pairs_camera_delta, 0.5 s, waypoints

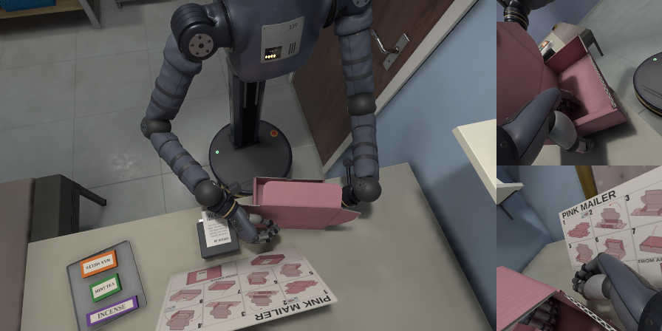R 76 182 769, 84 8 54, 15 92 -37, 0, tips 15 44 124, 22 54 126, 4 52 125, -12 51 121, -27 53 109. L 236 147 926, -1 40 92, 99 -12 6, 73, tips 14 -3 124, 21 -91 125, 4 -89 125, -13 -91 122, -28 -92 108. Base. Camera 1739, 4 -39 -92

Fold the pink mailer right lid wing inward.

R: position x=-18 y=+21 z=-7 rotation rx=-0.5 ry=+0.6 rz=+1.4 grip=+41 thumb thumb_x=+1 thumb_y=-28 thumb_z=+1 index index_x=+0 index_y=+23 index_z=+1 middle middle_x=+0 middle_y=+24 middle_z=+1 ring ring_x=+0 ring_y=+28 ring_z=+0 little little_x=-1 little_y=+28 little_z=+1 | L: position x=+5 y=+0 z=+5 rotation rx=+1.1 ry=+1.5 rz=+1.0 grip=-8 thumb thumb_x=+1 thumb_y=-7 thumb_z=+0 index index_x=+1 index_y=+6 index_z=+0 middle middle_x=+0 middle_y=+1 middle_z=+0 ring ring_x=+0 ring_y=+7 ring_z=+0 little little_x=+0 little_y=+6 little_z=+1 | base forward=+0 left=+0 turn_left=+0.0
